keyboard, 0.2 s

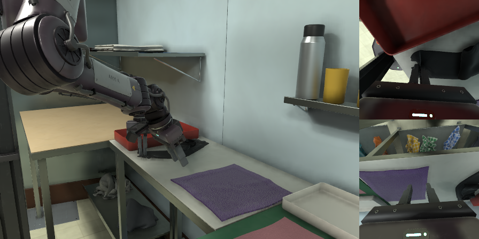R 0 306 771, 38 89 24, -53 0 85, 36. L -139 372 1009, 2 99 -15, 100 -1 7, 4. Base. Camera 388, 0 24 97, 100 0 0

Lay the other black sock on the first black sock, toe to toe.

L> d4 r17 w2 q3 l1 x4
